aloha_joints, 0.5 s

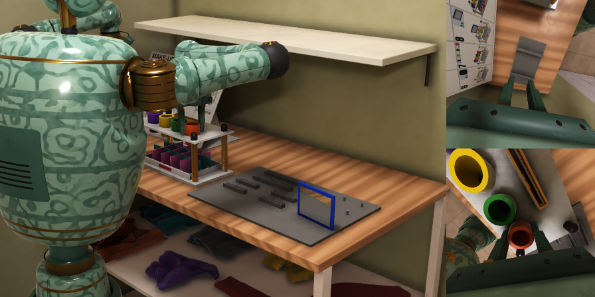R joints 103 36 -97 118 125 -103 62, 411 -125 155, 0 0 -100, 78 -63 0, 46. L joints 101 38 -82 69 133 -126 -33, 589 288 227, -1 0 -100, -95 32 1, 27. Torso joints 316. Base. Camera -1055 -1008 685, 83 45 -33, 47 -88 -1
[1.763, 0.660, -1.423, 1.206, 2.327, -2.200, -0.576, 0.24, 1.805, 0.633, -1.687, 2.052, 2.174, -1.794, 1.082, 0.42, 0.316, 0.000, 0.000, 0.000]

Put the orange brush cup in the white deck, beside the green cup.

[1.764, 0.660, -1.423, 1.207, 2.328, -2.200, -0.576, 0.24, 1.803, 0.632, -1.687, 2.052, 2.171, -1.792, 1.083, 0.53, 0.316, 0.000, 0.000, 0.000]
